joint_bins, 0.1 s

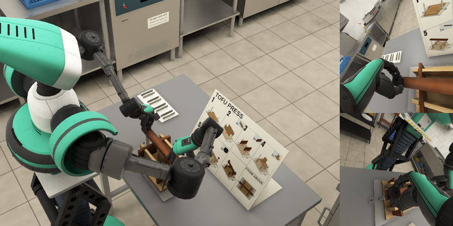R joints 74 50 -95 89 115 -84 -111, 373 -193 155, 0 0 -100, -82 58 0, 29, tips 14 26 124, 24 69 125, 6 70 125, -10 40 63, -21 39 57. L joints 77 27 -108 117 39 -99 129, 371 58 154, 0 0 -100, -84 -54 0, 30, tips 16 -24 124, 23 -69 125, 6 -69 125, -10 -40 64, -21 -39 58. Torso joints 439. Base. Camera -219 -974 1409, 40 59 -70, 83 -56 1

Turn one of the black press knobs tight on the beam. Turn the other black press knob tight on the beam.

128 142 125 141 130 155 158 38 128 128 128 128 127 128 128 127 128 128 128 127 128 128 128 136 141 119 136 117 159 96 37 128 128 128 128 128 128 128 128 128 128 128 127 128 128 128 128 128 128 128
